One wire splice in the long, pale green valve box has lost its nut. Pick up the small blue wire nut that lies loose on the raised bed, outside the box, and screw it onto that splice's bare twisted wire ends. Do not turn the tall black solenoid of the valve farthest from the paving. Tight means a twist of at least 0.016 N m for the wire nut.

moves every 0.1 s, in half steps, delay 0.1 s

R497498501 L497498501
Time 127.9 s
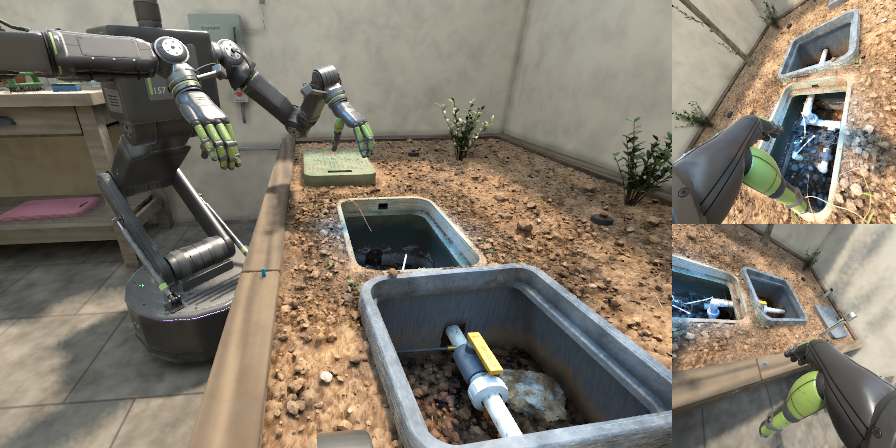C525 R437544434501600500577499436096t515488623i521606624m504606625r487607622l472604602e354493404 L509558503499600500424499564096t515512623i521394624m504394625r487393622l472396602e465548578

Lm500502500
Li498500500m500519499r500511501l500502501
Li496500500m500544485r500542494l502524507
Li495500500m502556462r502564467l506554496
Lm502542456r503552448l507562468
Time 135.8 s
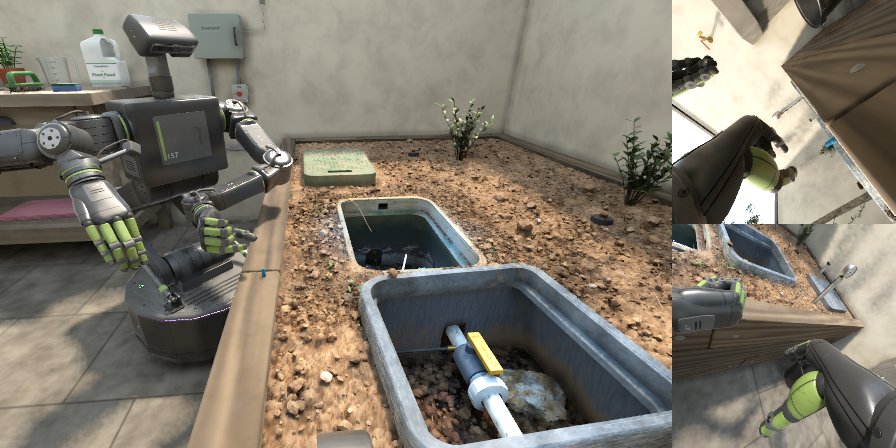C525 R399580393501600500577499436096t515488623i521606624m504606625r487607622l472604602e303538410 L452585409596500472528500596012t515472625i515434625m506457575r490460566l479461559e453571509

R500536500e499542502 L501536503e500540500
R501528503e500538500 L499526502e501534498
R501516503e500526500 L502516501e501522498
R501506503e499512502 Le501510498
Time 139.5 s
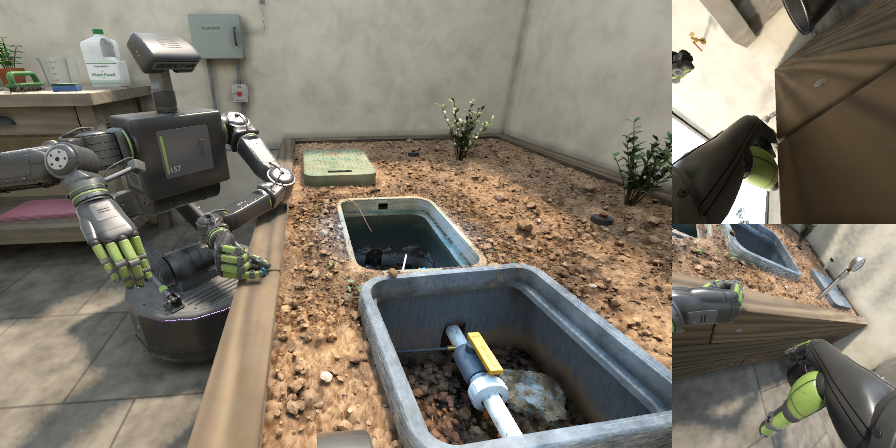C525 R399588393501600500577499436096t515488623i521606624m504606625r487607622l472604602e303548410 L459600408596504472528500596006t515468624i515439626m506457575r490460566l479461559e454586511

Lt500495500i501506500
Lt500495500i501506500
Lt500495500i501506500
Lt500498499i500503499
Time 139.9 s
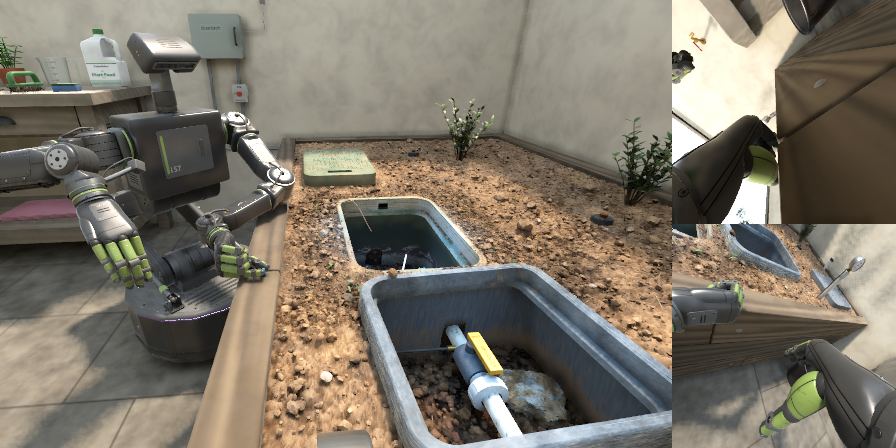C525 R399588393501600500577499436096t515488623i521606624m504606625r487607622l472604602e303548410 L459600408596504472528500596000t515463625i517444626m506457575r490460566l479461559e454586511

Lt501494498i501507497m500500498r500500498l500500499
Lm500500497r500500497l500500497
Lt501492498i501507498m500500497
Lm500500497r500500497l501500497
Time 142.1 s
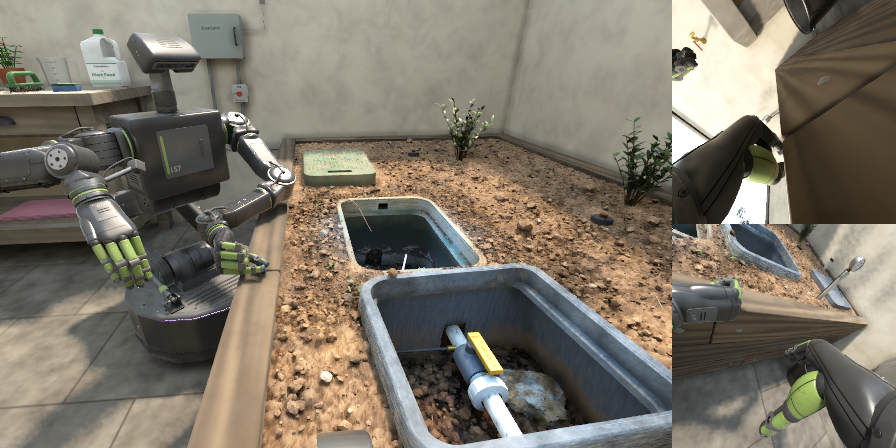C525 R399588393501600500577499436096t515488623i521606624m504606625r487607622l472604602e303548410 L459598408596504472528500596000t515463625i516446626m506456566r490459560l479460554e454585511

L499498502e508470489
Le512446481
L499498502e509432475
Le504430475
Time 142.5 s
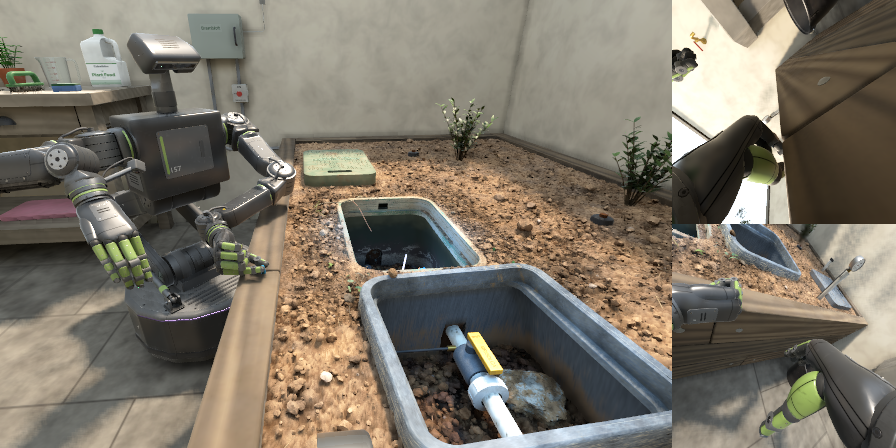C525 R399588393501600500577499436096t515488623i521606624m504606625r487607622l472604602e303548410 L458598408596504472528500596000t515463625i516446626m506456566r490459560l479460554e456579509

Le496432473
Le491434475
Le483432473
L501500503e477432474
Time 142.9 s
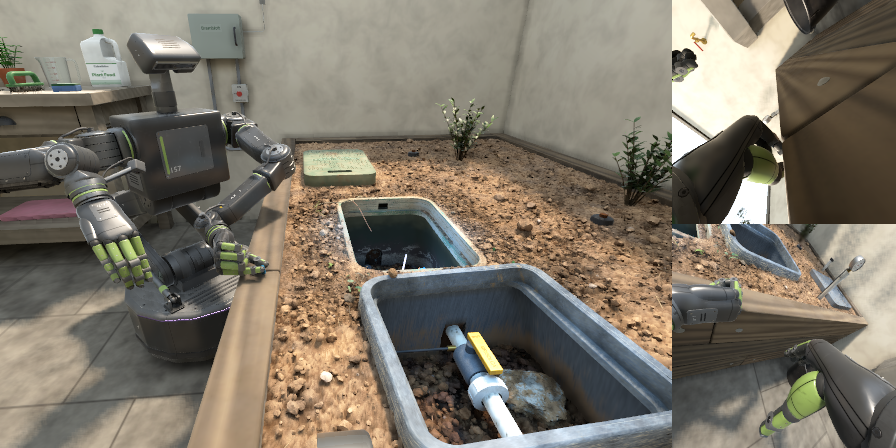C525 R399588393501600500577499436096t515488623i521606624m504606625r487607622l472604602e303548410 L458598408596503472528500596000t515463625i516446626m506456566r490459560l479460554e456564504

L499500502502500501500e469436472
Re497502501 L502498501e471448478
Le483474489
hold
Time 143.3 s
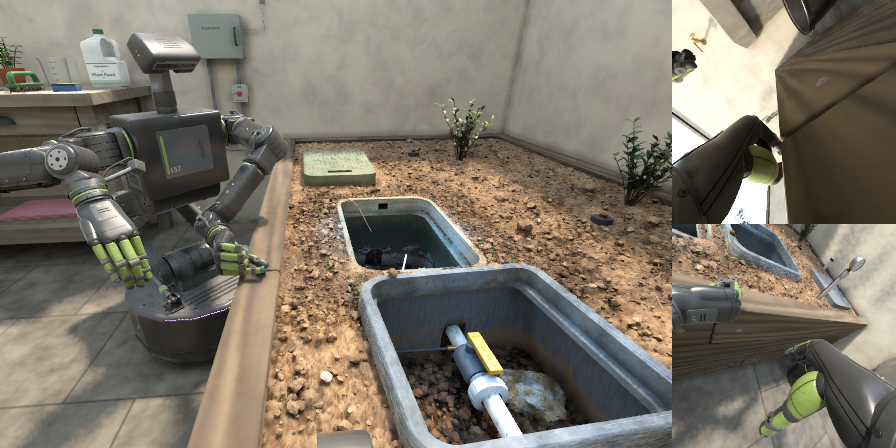C525 R399588393501600500577499436096t515488623i521606624m504606625r487607622l472604602e303548410 L459599408596503472528500596000t515463625i516446626m506456566r490459559l479460554e450551499

L499498502
hold
hold
L499484502e507502504
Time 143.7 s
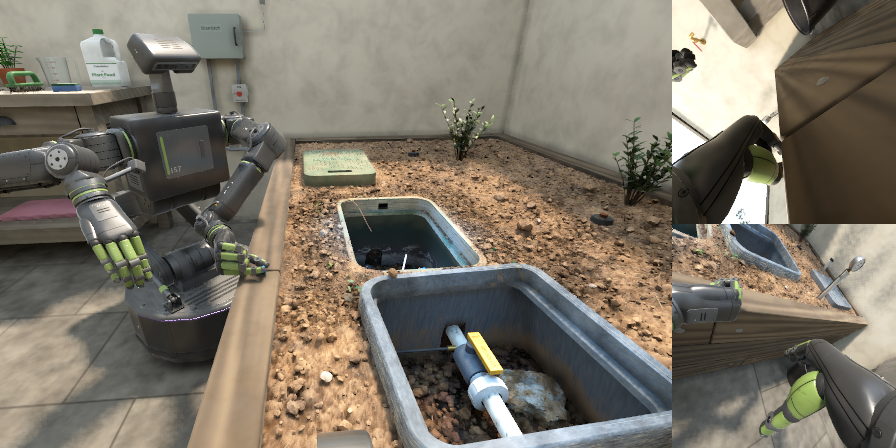C525 R399588393501600500577499436096t515488623i521606624m504606625r487607622l472604602e303548410 L459598408596504472528500596000t515463625i516446626m506456566r490459559l479460554e450550499

L501466503e519500512
L507446508498498504500e530496520
L515430515496494507500e540494530
L533424527493490512500e551502541
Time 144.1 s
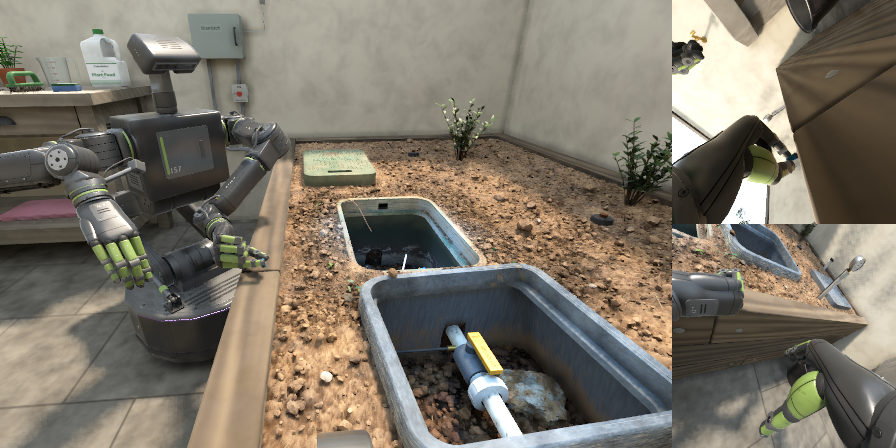C525 R399588393501600500577499436096t515488623i521606624m504606625r487607622l472604602e303548410 L459592408596505472528500596000t515463625i516446626m506456566r490459559l479460554e454549501

L551428541488486519500e560518550
L562440549486484522500e557520555
L569448554487482525500
L570458555486482527500
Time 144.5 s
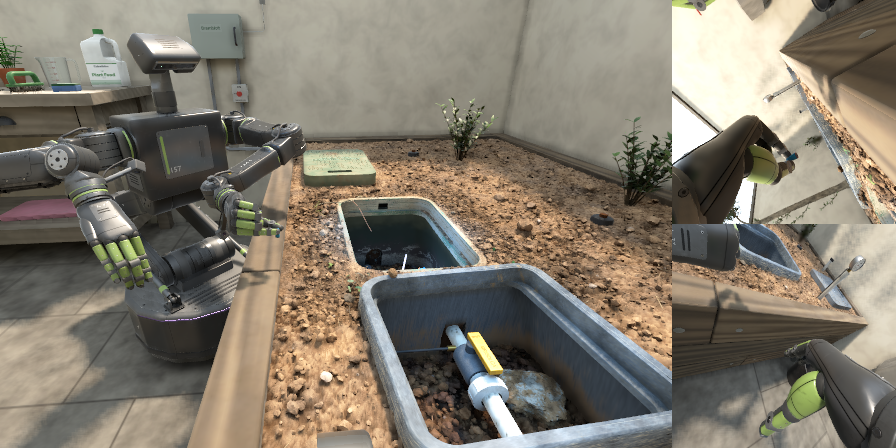C525 R399588393501600500577499436096t515488623i521606624m504606625r487607622l472604602e303548410 L469578416597516481518510598000t515463625i516446626m506456566r490459559l479460554e466551512

L571466558486482527500
L572478561486480527500
L574488566486480527500e535500562
L571502567486482527500e534504563
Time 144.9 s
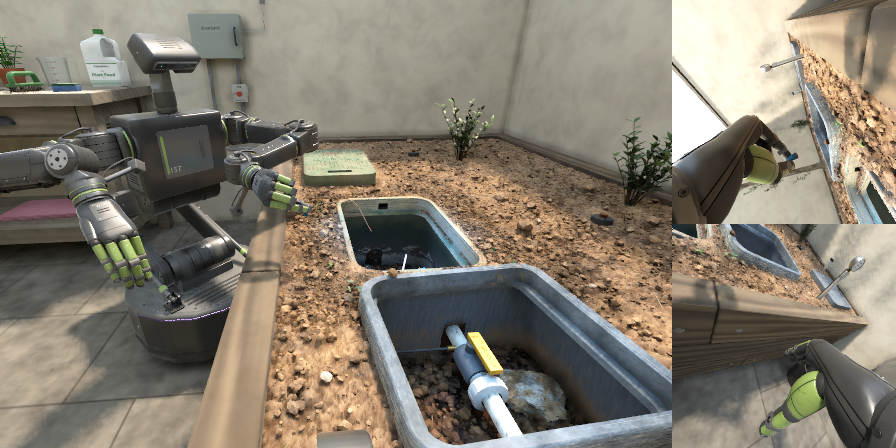C525 R399588393501600500577499436096t515488623i521606624m504606625r487607622l472604602e303548410 L484572429594534491501522598000t515463625i516446626m506456566r490459559l479460554e475551524

L571510567487482525500e530512563
L571516567487482525500e527512564
L571514567487482525500
L573516568487482525500
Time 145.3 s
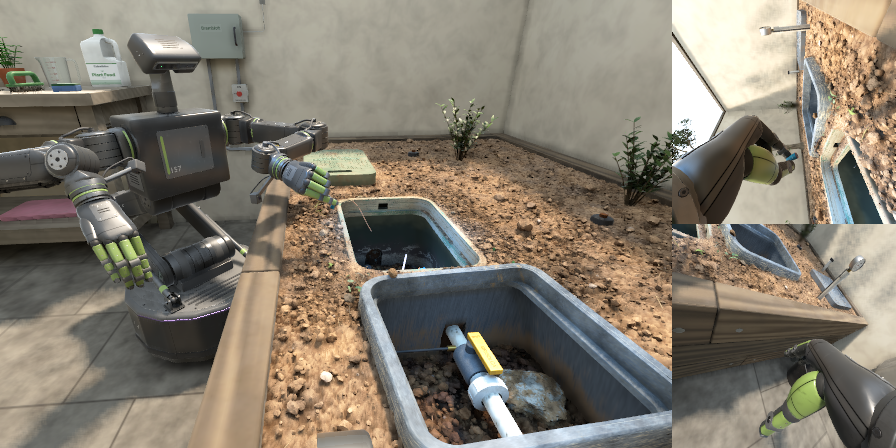C525 R399588393501600500577499436096t515488623i521606624m504606625r487607622l472604602e303549410 L500575444586551499483530594000t515463625i516446626m506456566r490459559l479460554e482553539

L573516568490484524500
L572518570489484526500
L570516569487482525500e509504564
L573518568487482525500
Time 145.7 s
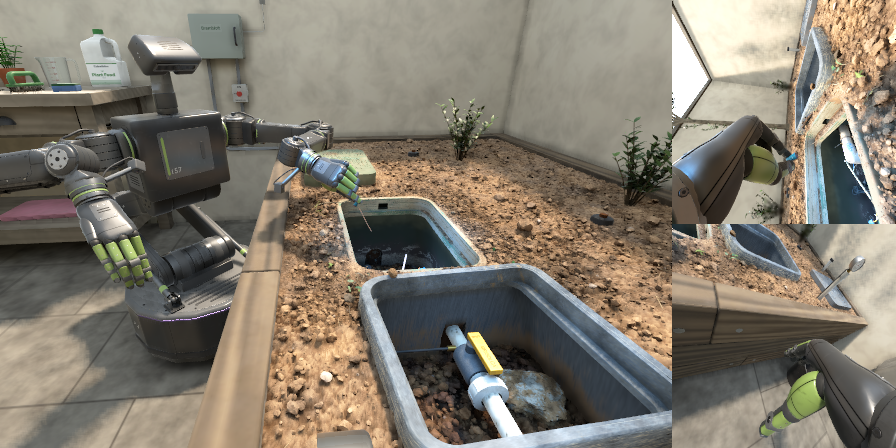C525 R399588393501600500577499436096t515488623i521606624m504606625r487607622l472604602e303549410 L515579458574567504465533588000t515463625i516446626m506456566r490459559l479460554e486556553

L573518568487484525500
L572520570487484525500
L572518570488484523500
L573518568487484525500e498498546
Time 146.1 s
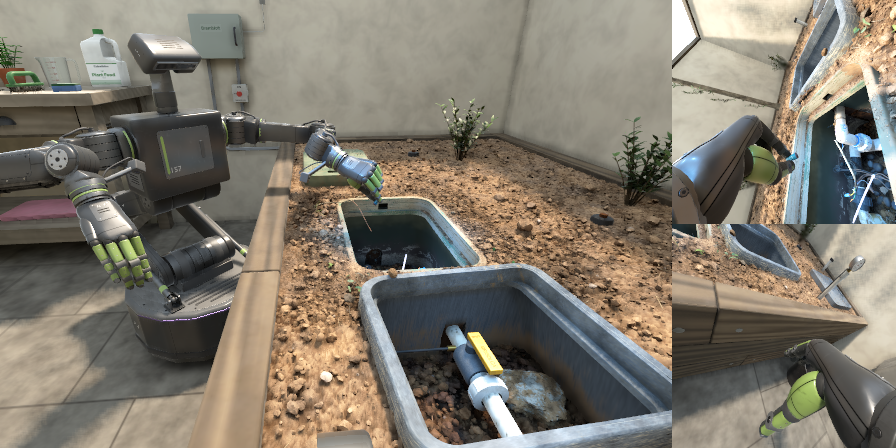C525 R399588393501600500577499436096t515488623i521606624m504606625r487607622l472604602e303548410 L530584473560580505448533579000t515463625i516446626m506456566r490459559l479460554e487558567

L571518567487484525500
L561514560489484521500
L551512549492488516500
L536508535494492511500
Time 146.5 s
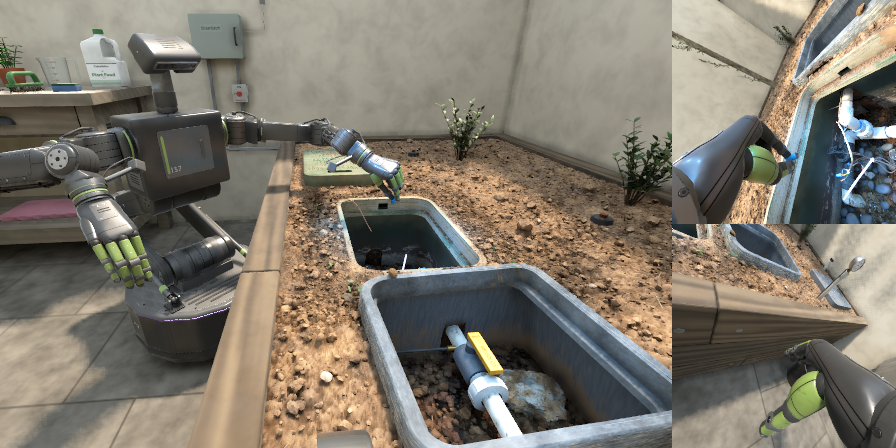C525 R399588393501600500577499436096t515488623i521606624m504606625r487607622l472604602e303548410 L544589487544590504433529569000t515463625i516446626m506456566r490459559l479460554e486558576

L524506524496494507500
L511502513
L504498505499498502500i501506498m500499500r500499499l500500499
hold
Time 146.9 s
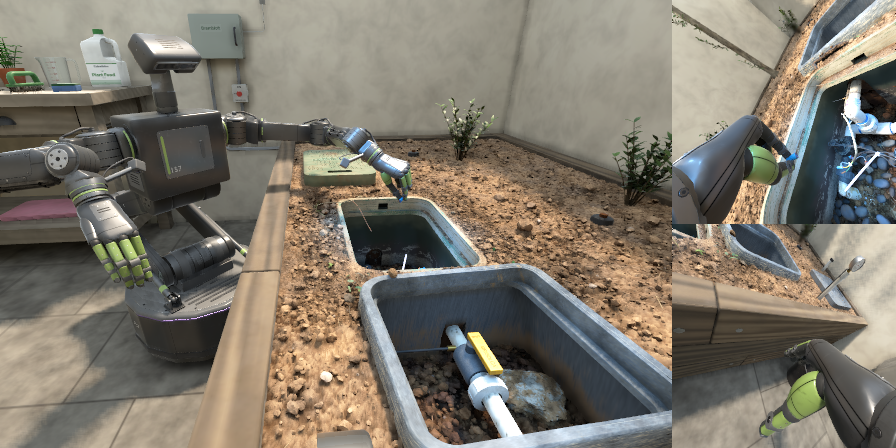C525 R399588393501600500577499436096t515488623i521606624m504606625r487607622l472604602e303548410 L550590493538592503429527565000t515463625i516446626m506456566r490459559l479460554e486558578

hold
hold
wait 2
L498498499
hold
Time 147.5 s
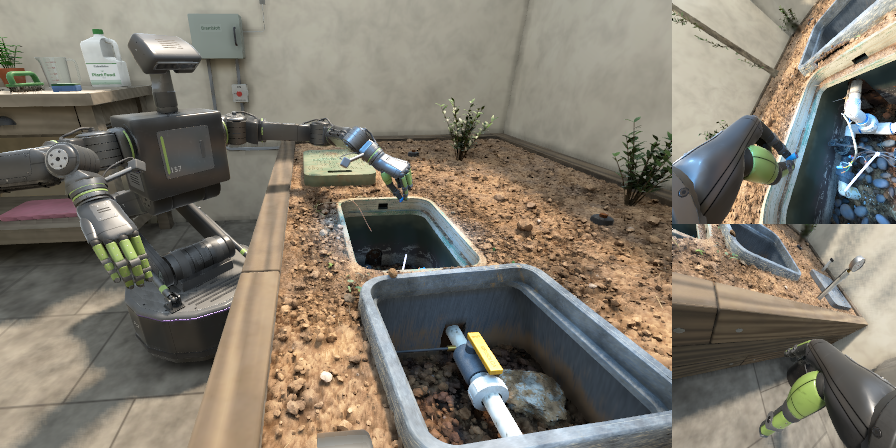C525 R399588393501600500577499436096t515488623i521606624m504606625r487607622l472604602e303548410 L550590493538593503428527564000t515462625i516445626m506456566r490458559l478460553e486558578

hold
hold
Le501484503
Le502470501
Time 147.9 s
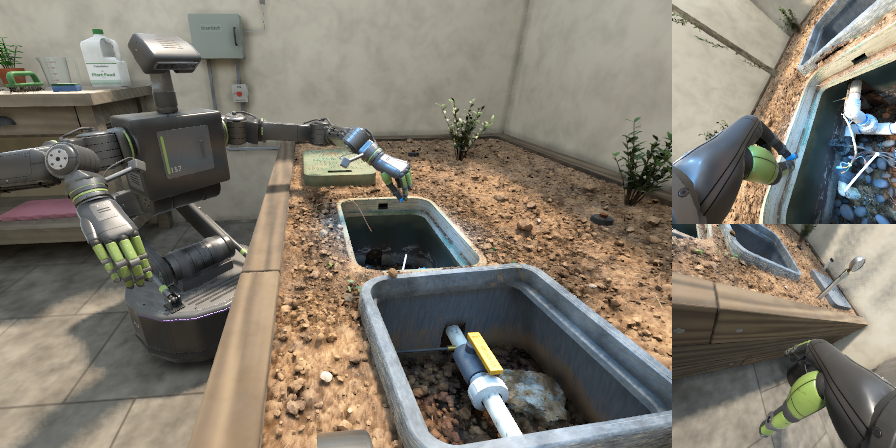C525 R399588393501600500577499436096t515488623i521606624m504606625r487607622l472604602e303548410 L550590492538593503428527564000t515462625i516445626m506456566r490458559l478460553e486558578

Re500500500 Le503458504
Re502504501 L498498499e502456501
Le499460497
Re500500500 L498496499500502500500e498458499
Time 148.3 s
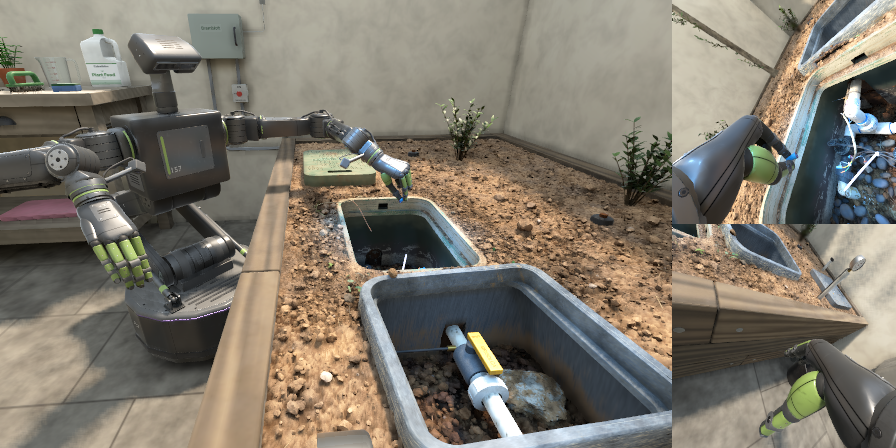C525 R399588393500600500577499436096t515488623i521606624m504606625r487607622l472604602e303548410 L550591492538592503428527564000t515462625i516445626m506456566r490458559l478460553e486550578

Le497456496
Le497456494
Le496460491
L499498502e494456490
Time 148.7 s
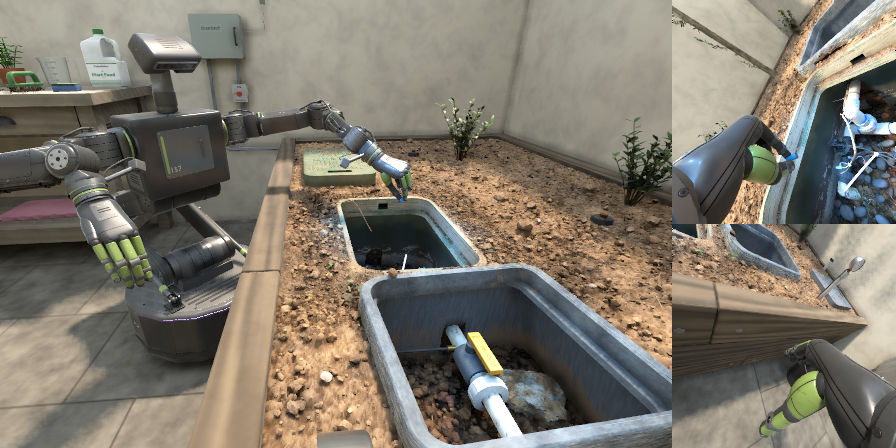C525 R399588393500600500577499436096t515488623i521606624m504606625r487607622l472604602e303549410 L550591492538592503429527565000t515462625i516445626m506456566r490458559l478460553e486541577

Le493456487
Le492456485
Le491458482
L499498502e489454478
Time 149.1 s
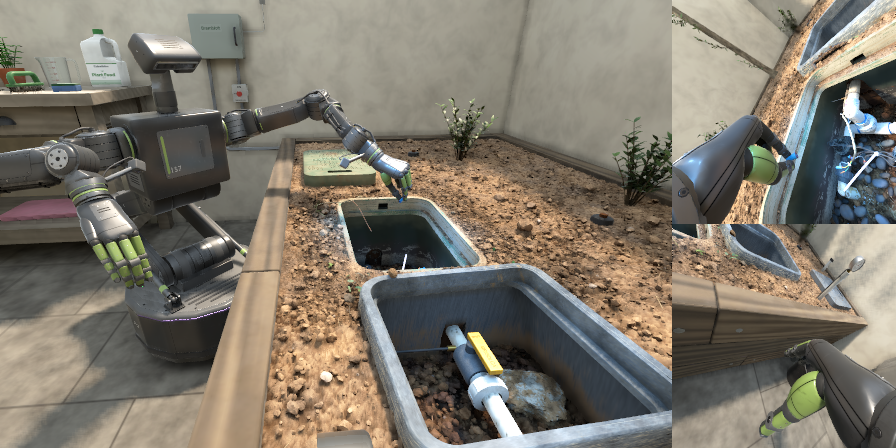C525 R399588393501600500577499436096t515488623i521606624m504606625r487607622l472604602e303548410 L550590492538592503429527565000t515462625i516445626m506456566r490458559l478460553e484532575

L499500502e487454473
Le486456470
hold
hold
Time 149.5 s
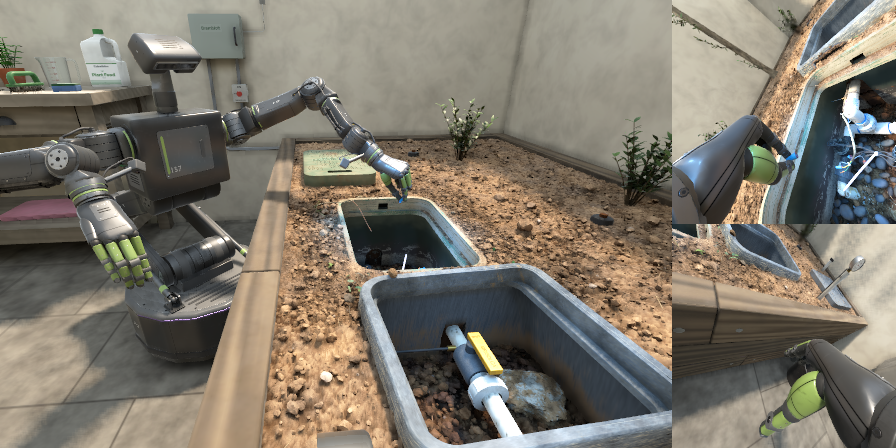C525 R399588393501600500577499436096t515488623i521606624m504606625r487607622l472604602e303548410 L550590492538592503429527565000t515462625i516445626m506456566r490458559l478460553e481522569

Le498494495
hold
hold
L506512501e506518501
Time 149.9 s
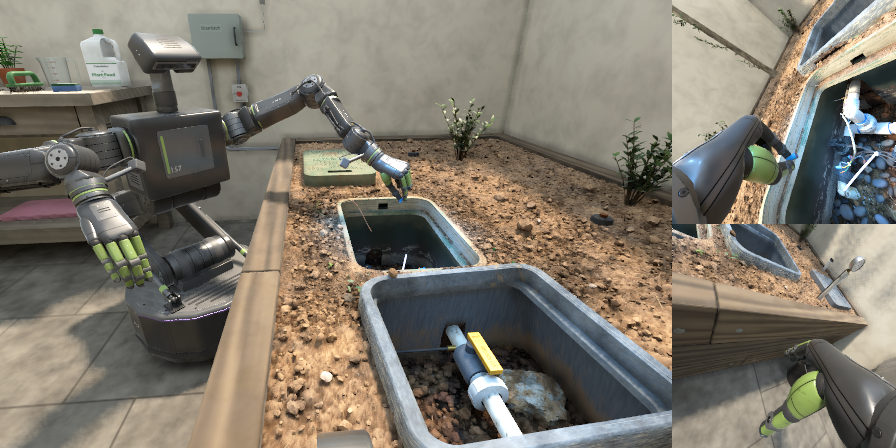C525 R399588393501600500577499436096t515488623i521606624m504606625r487607622l472604602e303548410 L550590492538592503429528565000t515462625i516445626m506456566r490458559l478460553e481520568

L514530503502500501500e514538503
L522550505e519556503
L529562504e520568501
L531572505501502498500e520576497
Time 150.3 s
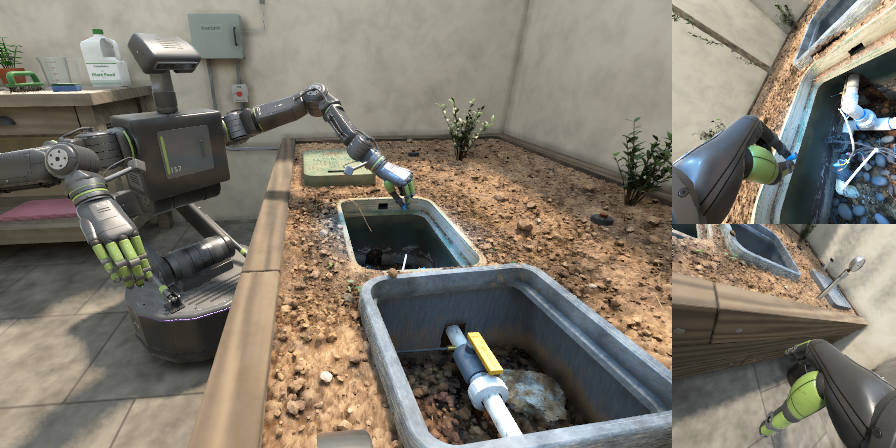C525 R399588393501600500577499436096t515488623i521606624m504606625r487607622l472604602e303549410 L553598493538593504429526565000t515462625i516445626m506456566r490458559l478460553e483527568

L534574504e515576492
L532576503e512576486
L530578502500502500500e507574483
Re500500500 L529578504e502574479
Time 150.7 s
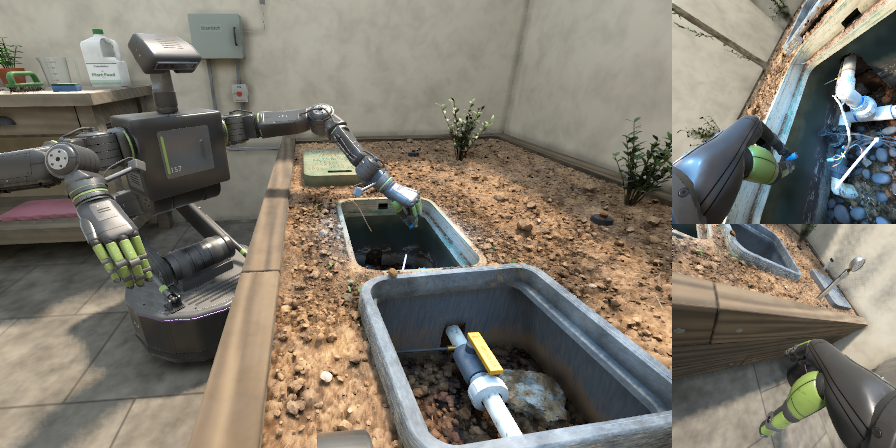C525 R399588393501600500577499436096t515488623i521606624m504606625r487607622l472604602e303549410 L560615493538592504429526566000t515462625i516445626m506456566r490458559l478460553e487543566

L529578504
L526574502
L522568501501500498500
L520558501
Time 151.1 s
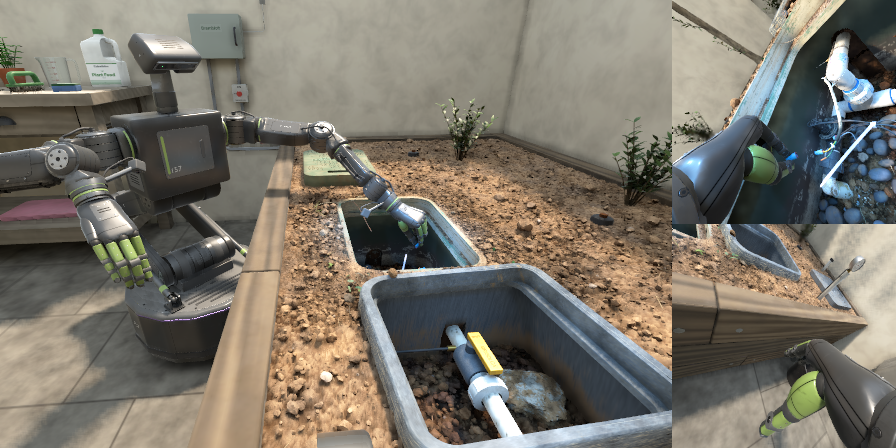C525 R399588393501600500577499436096t515488623i521606624m504606625r487607622l472604602e303549410 L566633494538593504430526566000t515462625i516445626m506456566r490458559l478460553e487558560

L515546501
L511530501
L506516501
L504506502
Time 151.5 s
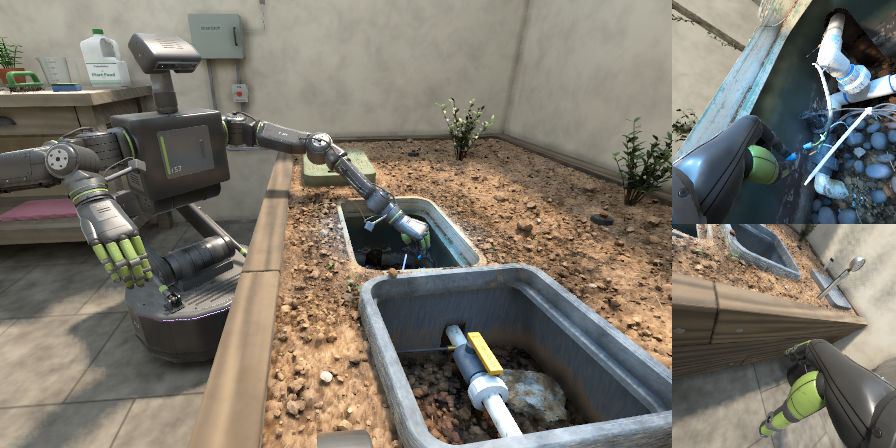C525 R399588393501600500577499436096t515488623i521606624m504606625r487607622l472604602e303549410 L569642494538592505430526566000t515462625i516445626m506456566r490458559l478460553e484567553

hold
hold
hold
L503506499
L505514498
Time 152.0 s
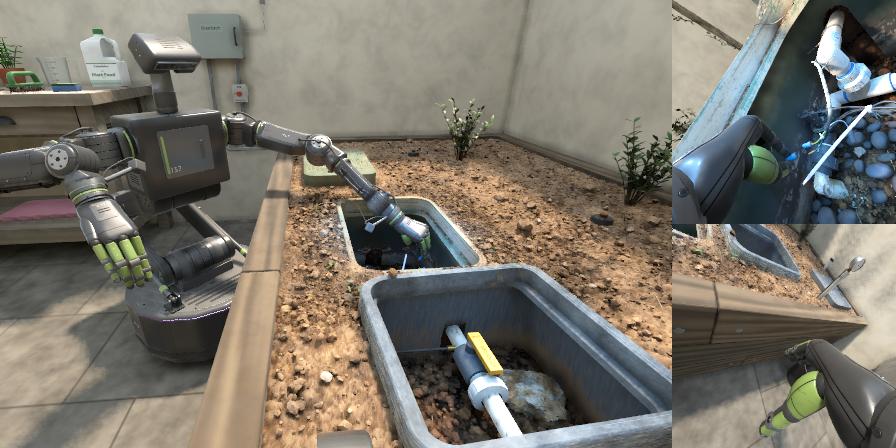C525 R399588393501600500577499436096t515488623i521606624m504606625r487607622l472604602e303549410 L570642494538592505430526566000t515462625i516445626m506456566r490458559l478460553e484568552

L507518499
L507516499
L505512498
L503510499
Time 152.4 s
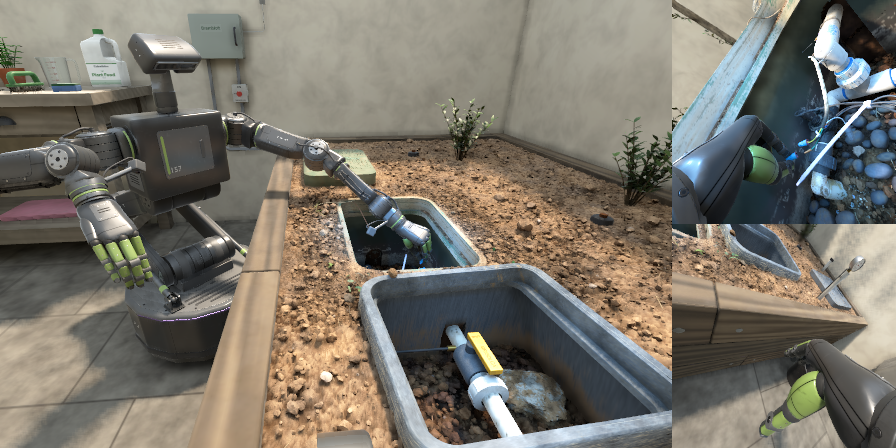C525 R399588393501600500577499436096t515488623i521606624m504606625r487607622l472604602e303549410 L571646494538592505430526566000t515462625i516445626m506456566r490458559l478460553e482572547

L500504496
L499502497
L498500499
hold
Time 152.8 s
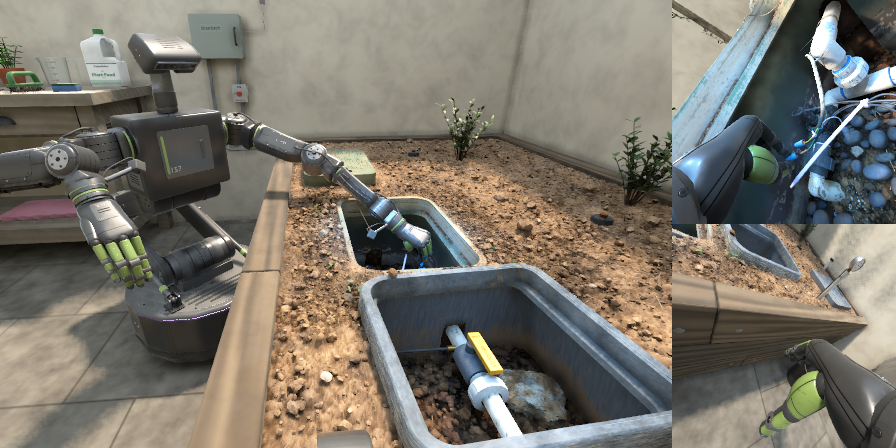C525 R399588393501600500577499436096t515488623i521606624m504606625r487607622l472604602e303549410 L571648493538592505430526566000t515462625i516445626m506456566r490458559l478460553e480575544

L498498499
L498498499
hold
hold
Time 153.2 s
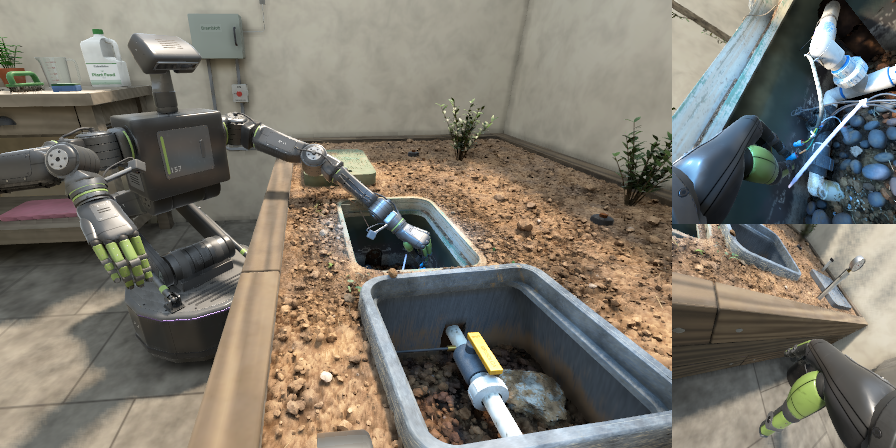C525 R399588393501600500577499436096t515488623i521606624m504606625r487607622l472604602e303549410 L571648493538592505430526566000t515462625i516445626m506456566r490458559l478460553e480575544

hold
L498498499
L496498498
L496498498
L498498499
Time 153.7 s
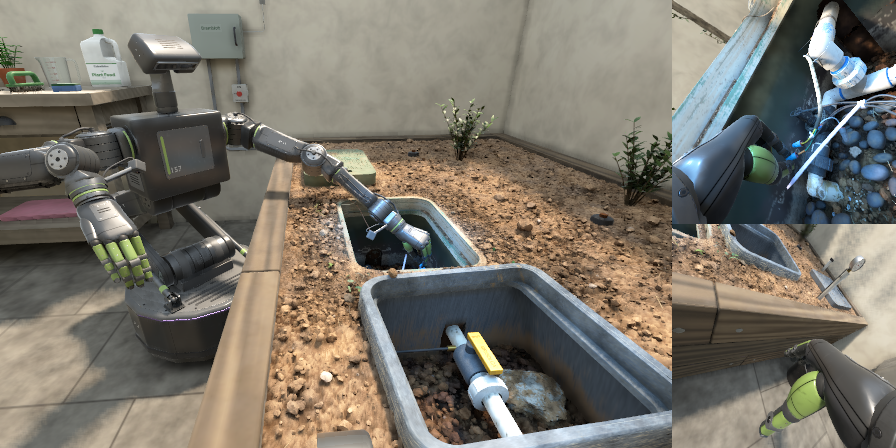C525 R399588393501600500577499436096t515488623i521606624m504606625r487607622l472604602e303549410 L571648492538592505430526566000t515462625i516445626m506456566r490458559l478460553e480575544

L498498499
hold
L498498499
hold
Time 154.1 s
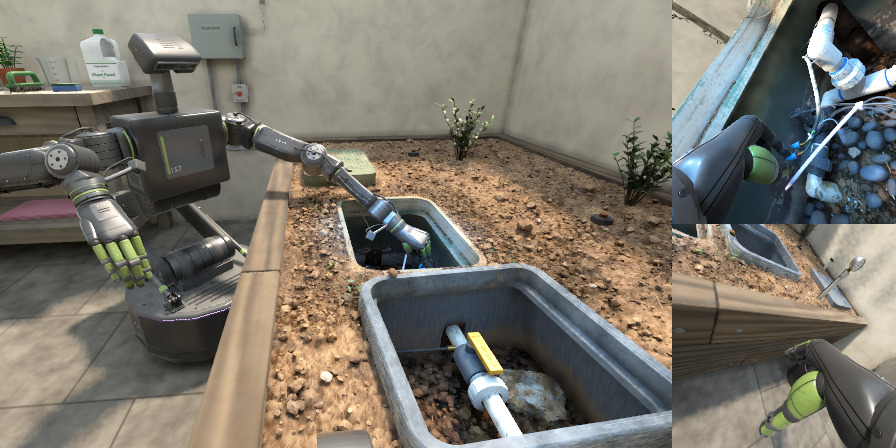C525 R399588393501600500577499436096t515488623i521606624m504606625r487607622l472604602e303549410 L570648492538592505430526566000t515462625i516445626m506456566r490458559l478460553e480574544

hold
hold
L499498502
hold
L501498503
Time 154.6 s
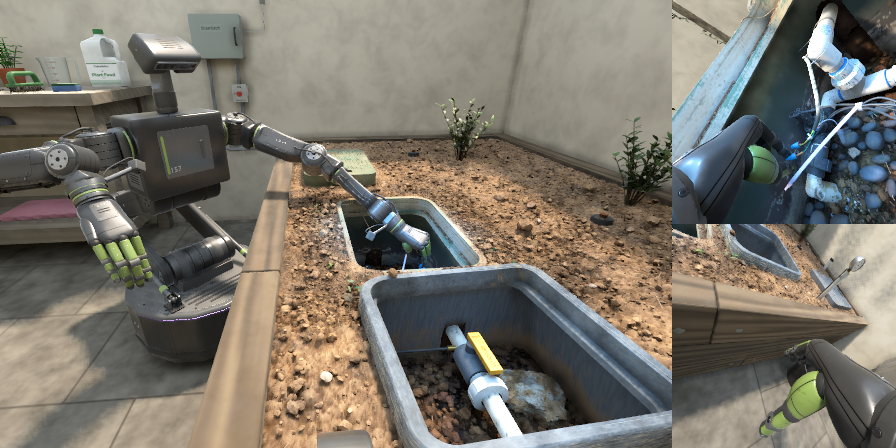C525 R399588393501600500577499436096t515488623i521606624m504606625r487607622l472604602e303549410 L570649492538592505430526566000t515462625i516445626m506456566r490458559l478460553e480574544

hold
hold
hold
hold
L497498501
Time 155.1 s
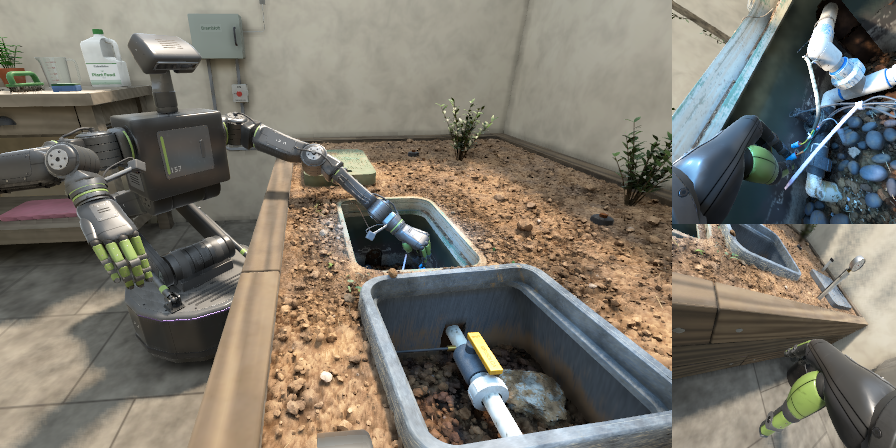C525 R399588393501600500577499436096t515488623i521606624m504606625r487607622l472604602e303549410 L570649492538592505430526566000t515462625i516445626m506456566r490458559l478460553e480575544

hold
hold
L500498500
hold
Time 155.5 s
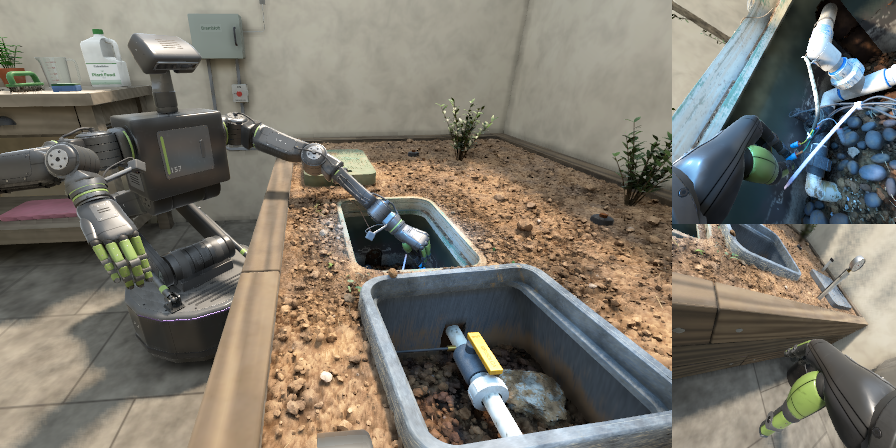C525 R399588393501600500577499436096t515488623i521606624m504606625r487607622l472604602e303549410 L570649492538592505430526566000t515462625i516445626m506456566r490458559l478460553e480574544

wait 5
L498498499
hold
L498498499
hold
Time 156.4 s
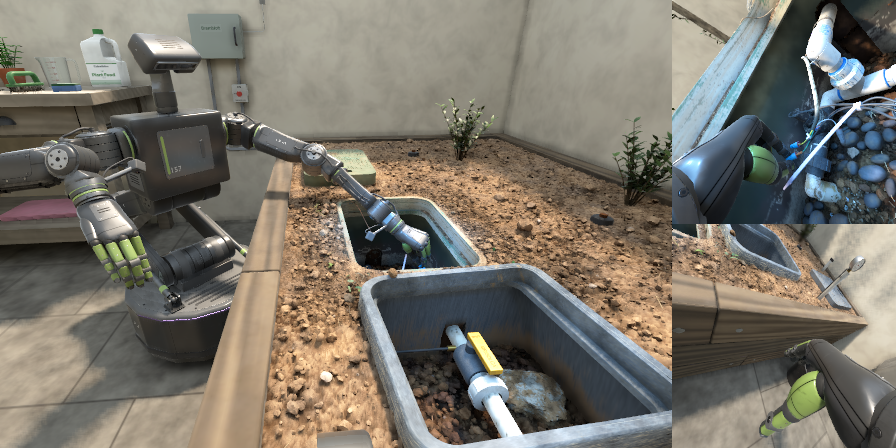C525 R399588393501600500577499436096t515488623i521606624m504606625r487607622l472604602e303549410 L570649492538592505430526566000t515462625i516445626m506456566r490458559l478460553e480575544

hold
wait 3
L498498499
hold
L498498499
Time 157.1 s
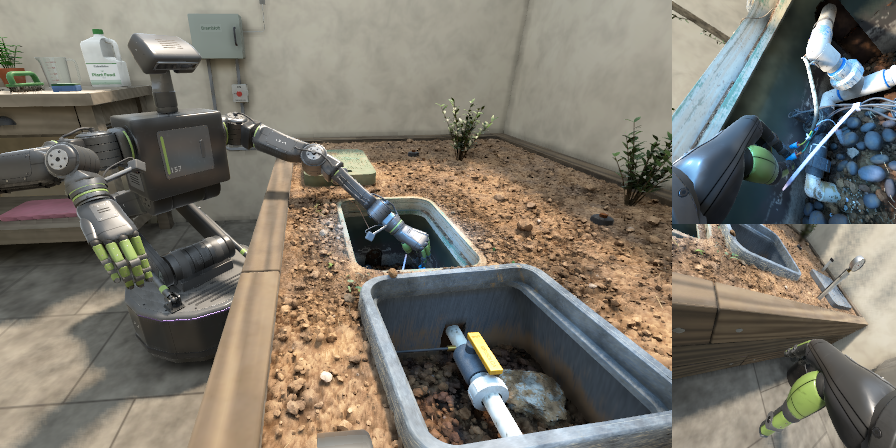C525 R399588393501600500577499436096t515488623i521606624m504606625r487607622l472604602e303549410 L570649492538592505430526566000t515462625i516445626m506456566r490458559l478460553e480575544

hold
hold
L497498501
L498498499
hold
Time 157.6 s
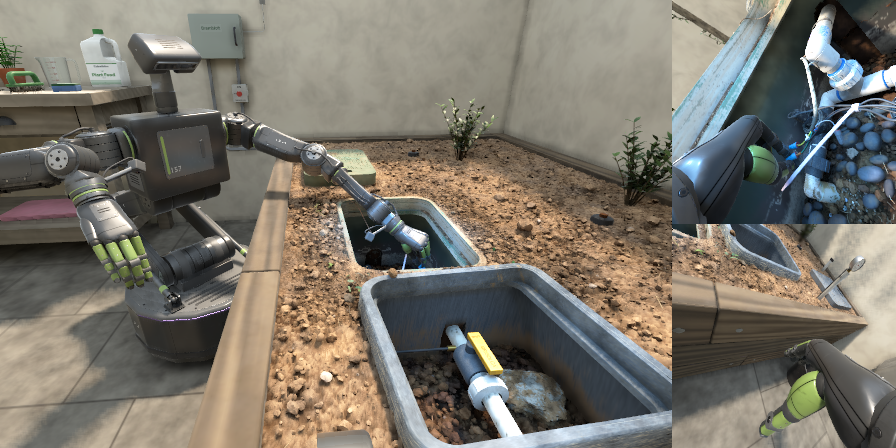C525 R399588393501600500577499436096t515488623i521606624m504606625r487607622l472604602e303549410 L569649491538592505430526566000t515462625i516445626m506456566r490458559l478460553e480574544

Lt499493498i501507498
L499496502
hold
hold
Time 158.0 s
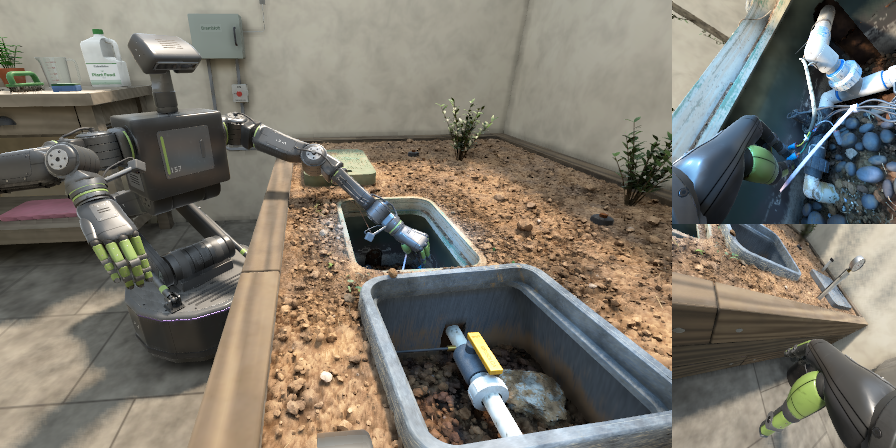C525 R399588393501600500577499436096t515488623i521606624m504606625r487607622l472604602e303549410 L569649491538592505430526566000t515462625i516445626m506456566r490458559l478460553e480574544

hold
L500498500
hold
hold
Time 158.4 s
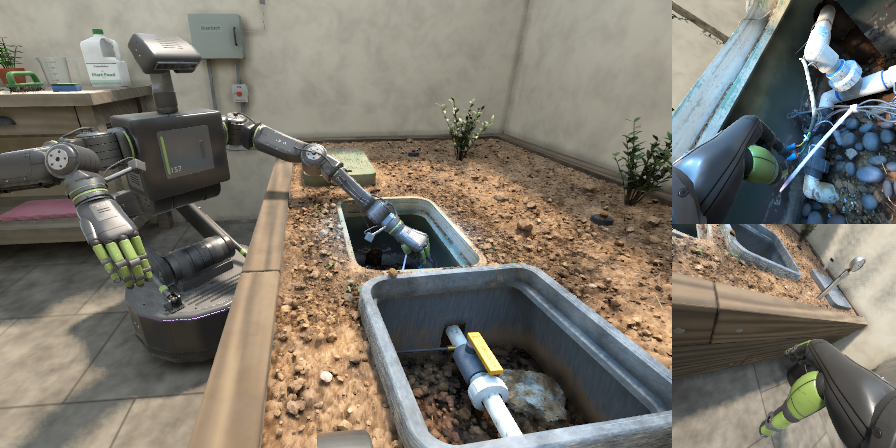C525 R399588393501600500577499436096t515488623i521606624m504606625r487607622l472604602e303549410 L569649491538592505430526566000t515462625i516446626m506456566r490458559l478460553e480575544

L497498501
hold
L498496499t501493498
hold
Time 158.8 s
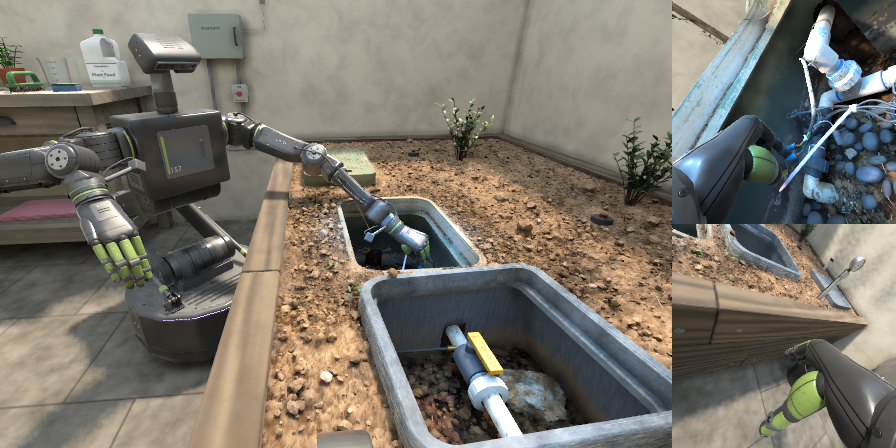C525 R399588393501600500577499436096t515488623i521606624m504606625r487607622l472604602e303549410 L569649491538592505430526566000t514462625i516445626m506456566r490458559l478460553e480574544

hold
L498498499
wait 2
Lt501495498i501505498
Lt500498499i500502499
Lt500501500i500499500
Lt500503500i500497500
Lt500505500i499495500
Lt501506500i499493500m500501503r500500502l500500502
Lt501503500i499493500m500501505r500500503l500500503
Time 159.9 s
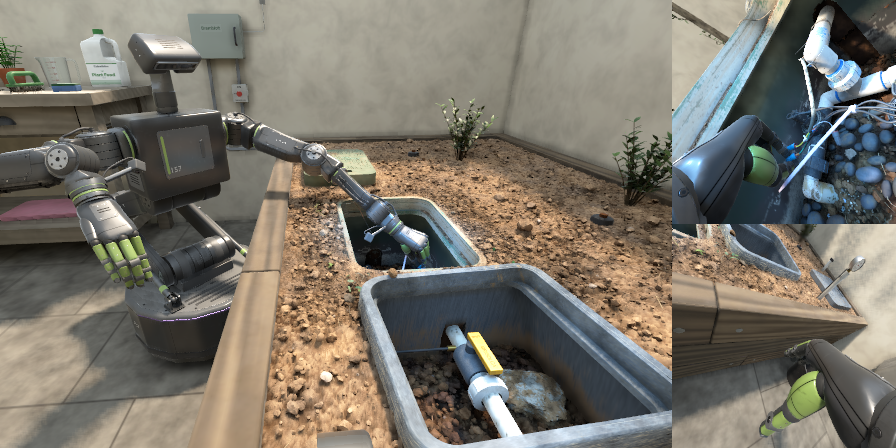C525 R399588393501600500577499436096t515488623i521606624m504606625r487607622l472604602e303549410 L569649491538592505430526566000t514465625i516444626m506455567r490458559l478460553e480575544

Li499492500r500500504l500500503
L498496499t500499500m500501503l500500503
L498492499i499493501m500500502
L496486498i499493501m500500502r500500502l500500502
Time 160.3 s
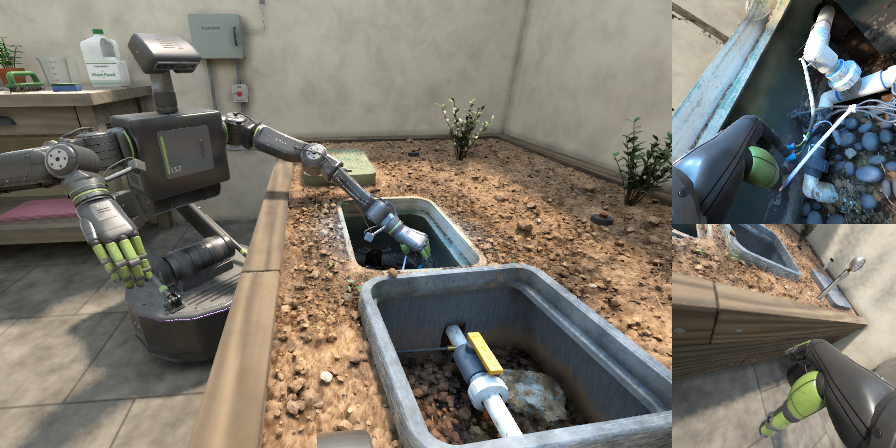C525 R399588393501600500577499436096t515488623i521606624m504606625r487607622l472604602e303549410 L569649491538592505430526566005t515468625i516441624m506457572r490458562l478460557e480574544

L495476497
L493466496501500503500i500499501m500500501
L489458499503498506500i500503500r500501501l501501501e515464524
L485456503507496513500i500505500
